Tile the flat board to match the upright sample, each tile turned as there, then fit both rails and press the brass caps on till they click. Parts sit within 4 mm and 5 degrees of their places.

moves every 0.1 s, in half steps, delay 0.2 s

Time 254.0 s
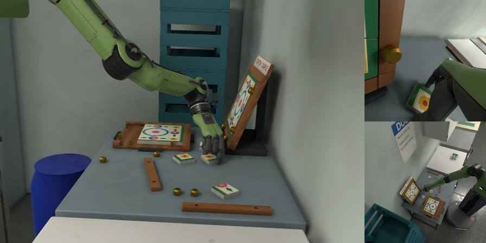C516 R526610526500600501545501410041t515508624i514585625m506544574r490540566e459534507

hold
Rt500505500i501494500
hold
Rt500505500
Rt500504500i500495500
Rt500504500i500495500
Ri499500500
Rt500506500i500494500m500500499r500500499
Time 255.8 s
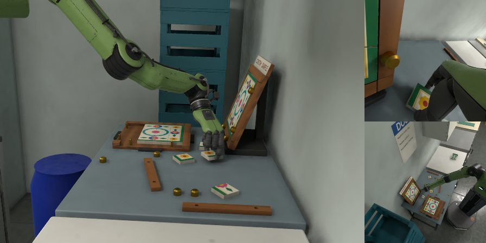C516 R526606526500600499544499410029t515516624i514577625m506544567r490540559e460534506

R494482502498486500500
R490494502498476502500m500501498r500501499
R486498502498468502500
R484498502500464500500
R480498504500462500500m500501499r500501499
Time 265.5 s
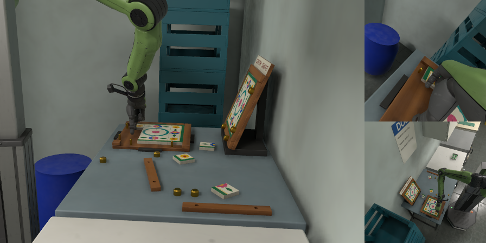C516 R457606580500600493500507600042t515508624i515585625m506543574r490541566e475501514

R499500502500500500500
R499494494496500499500
R499486487491500499500i500504500
R497480488489502495500
R495476494490506493500i500501500
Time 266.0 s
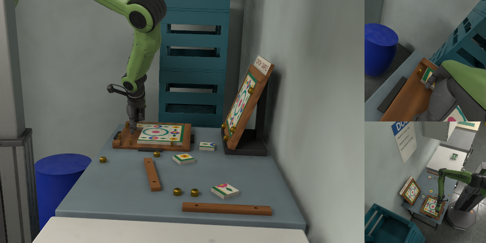C516 R457606581500600493500507600041t515508624i515584626m506543574r490541566e475501514

R493474500491510491500i500499500
R496476502494510491500
R496484502
hold
hold
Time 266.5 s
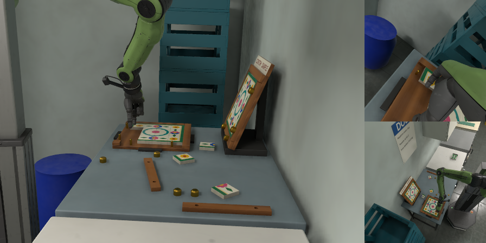C516 R456600580505599486507514599042t515508624i515586626m506543574r490541566e479494520

R501500498500500500500
hold
B500500490
B500500473
B500500453
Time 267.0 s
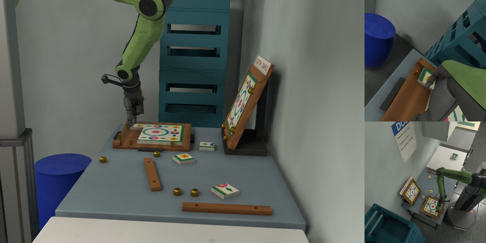C516 R456599579506599485507515599042t515508624i515585626m506543574r490541566e479494521

B500500440
R500500496 B500500436
B500500439
B500500450
B500500467
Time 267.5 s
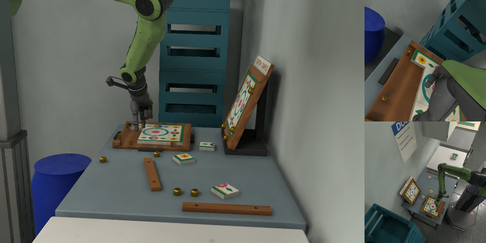C516 R466599563504599484523515596042t515508624i515585626m506543574r490541566e479493502

hold
R499498504
hold
hold
hold
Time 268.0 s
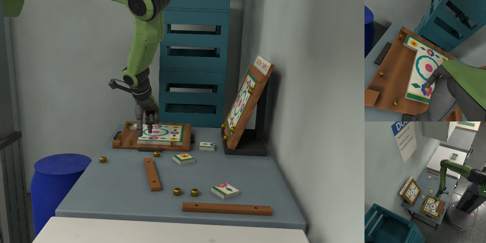C516 R471600552502599484533515593041t515508624i515585626m506543574r490541566e478494490

hold
R510500506502490501500
R521500512501480503500
R533500515503472503500
R538500513503468503500
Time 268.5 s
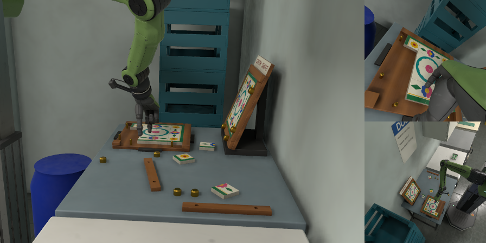C516 R471599553502599484530514594041t515508624i515585626m506543574r490541566e478493491

R545502507504466506500
R545502500504464506500
R547502489507464505500
R547500478507464503500
R549500463507464503500
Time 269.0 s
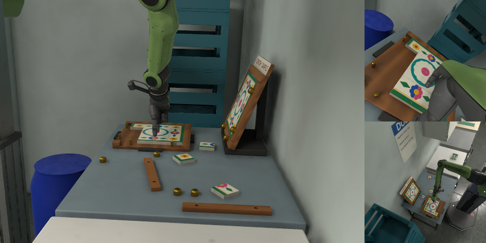C516 R481600556502599488502512599041t515508624i515585626m506543574r490541566e483487499

R548502450508466501500
R545504434511466500500
R542502420512466498500
R538502409511466494500
R530500407512468492500
